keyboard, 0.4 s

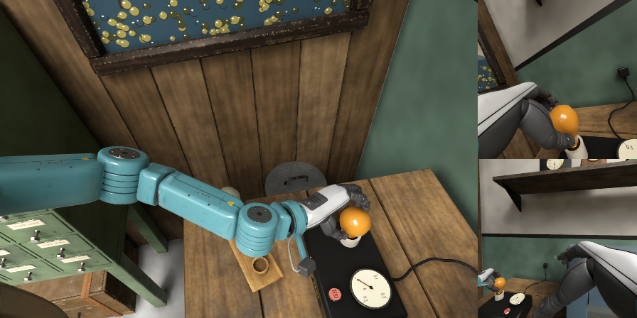R -1 386 -90, 32 60 73, 91 -41 -6, 96, tips 15 -12 123, 21 106 124, 4 106 125. L 163 566 288, 60 80 3, -60 47 -65, 52, tips 15 -10 124, 22 -78 126, 4 -76 126. Camera 724, -9 77 63, 99 12 0

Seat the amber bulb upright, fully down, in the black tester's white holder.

L> a1 r1 z6 thumb 0 9 0 index 0 -7 1 middle 0 -7 1
